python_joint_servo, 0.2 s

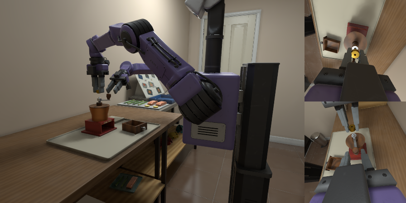R joints 113 47 72 87 137 68 95, 561 -83 197, 2 84 -54, 100 -3 0, 35. L joints 138 -5 36 57 12 -103 148, 565 28 210, -1 0 -100, 99 -13 -1, 25. Torso joints 668. Base. Camera 20 779 324, 33 -92 -18, -94 -34 1
right.servo_j([1.976, 0.821, 1.256, 1.523, 2.391, 1.186, 1.666])
right.gripper.move(0.035)
left.servo_j([2.406, -0.087, 0.635, 1.000, 0.210, -1.795, 2.584])
left.gripper.move(0.025)
torso.move(0.668)
base.move(0.000, 0.000, 0.000)

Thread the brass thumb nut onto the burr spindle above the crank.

right.servo_j([1.977, 0.823, 1.256, 1.526, 2.391, 1.185, 1.666])
left.servo_j([2.410, -0.087, 0.632, 1.023, 0.198, -1.767, 2.575])
left.gripper.move(0.000)
